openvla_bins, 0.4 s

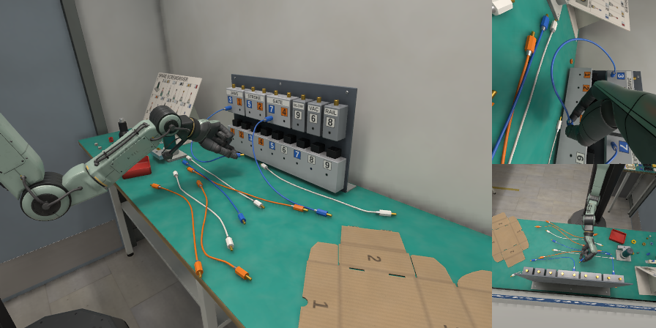R -43 -37 971, 80 54 25, 3 -46 89, 1, tips 19 41 148, 22 69 150, 8 53 78, -14 50 69. Base. Camera 1194, -5 -91 -41

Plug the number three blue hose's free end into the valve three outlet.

110 113 148 121 77 105 1 129 130 127 128 126 127 128 129 128 128 129 127 128 128 128
